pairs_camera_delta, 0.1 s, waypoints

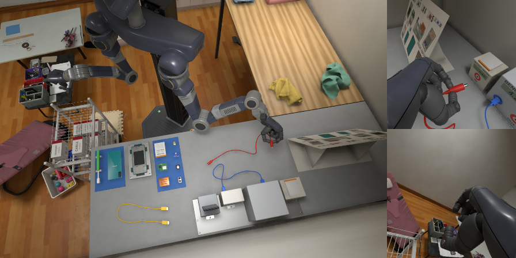R -754 -230 1181, -49 33 81, -87 -26 -42, 17, tips 17 25 106, 17 69 108, 7 43 74, -10 40 66, -21 39 60. L 368 68 1024, -3 89 45, -100 -4 2, 1, tips 18 -35 106, 19 -56 108, 6 -45 63, -10 -43 56, -22 -42 51. Base. Camera 1157, -1 -41 -91

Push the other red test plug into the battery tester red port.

R: position x=+0 y=+0 z=+0 rotation rx=+0.0 ry=+0.1 rz=+0.0 grip=+1 thumb thumb_x=+0 thumb_y=+0 thumb_z=+1 index index_x=+1 index_y=+1 index_z=+0 middle middle_x=+0 middle_y=+0 middle_z=+0 ring ring_x=+0 ring_y=+0 ring_z=-1 little little_x=+0 little_y=+0 little_z=+0 | L: position x=+54 y=+66 z=+55 rotation rx=+8.2 ry=-2.5 rz=-6.7 grip=-1 thumb thumb_x=+2 thumb_y=-16 thumb_z=-9 index index_x=+4 index_y=+15 index_z=-10 middle middle_x=+0 middle_y=+1 middle_z=+0 ring ring_x=+0 ring_y=+0 ring_z=+0 little little_x=+1 little_y=+1 little_z=+1 | base forward=+0 left=+0 turn_left=+0.0
